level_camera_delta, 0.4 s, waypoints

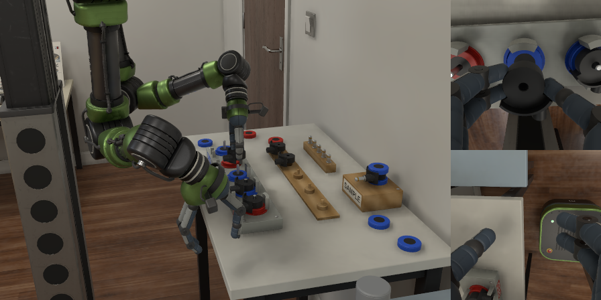R -35 538 852, 13 99 4, -95 13 -28, 62, tips 0 -40 146, 12 39 147, -12 39 147. L 20 559 1322, 0 100 0, 6 0 -100, 32, tips 0 24 144, 12 -25 146, -12 -25 146. Base. Camera 1510, -1 39 92, 100 3 0

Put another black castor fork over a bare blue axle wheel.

R500500500500501500501t500500500i500500500m500500500 L498500500500500501485t500490498i500508498m500509497 B501500500
